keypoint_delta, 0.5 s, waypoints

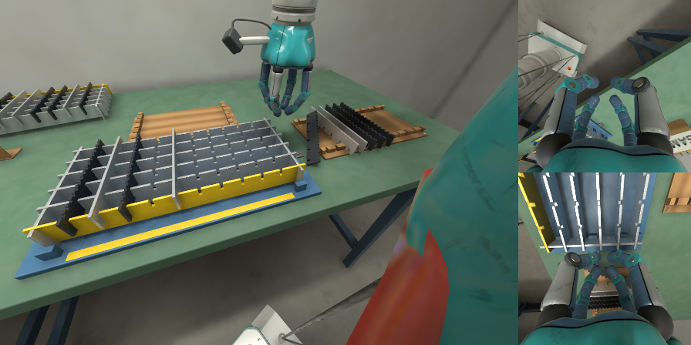R 43 155 342, -3 100 4, 46 -2 89, 16, tips 0 -15 124, 14 0 123, 0 14 123, -14 0 123. L -478 104 -121, 0 100 0, -89 0 -45, 27, tips 0 21 123, 20 0 123, 0 -20 123, -20 0 123. Base. Head -44 44. Camera 268, 0 69 72, 100 0 0

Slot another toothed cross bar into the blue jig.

R637543523430486528476496525t500494500i507500500m500508500r492500500 L501499500496501497504501501t500500500i500500500m500500500r500500500 B500500500
